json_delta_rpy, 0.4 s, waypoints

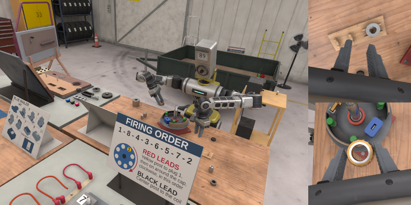R 334 -195 197, -14 52 -84, 97 26 0, 49. L 460 150 150, 0 0 -100, -51 -86 0, 27. Base. Camera 1434 422 865, -75 -46 -47, -55 83 6

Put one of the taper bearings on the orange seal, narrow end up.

{"right": {"position": {"x": -29.2, "y": 98.1, "z": 30.2}, "rotation": {"roll": 0.5, "pitch": 0.1, "yaw": 12.4}, "grip": 0.35}, "left": {"position": {"x": -0.1, "y": 0.1, "z": 0.0}}, "base": {"forward": -0.2, "left": -0.1, "turn_left": 0.0}}
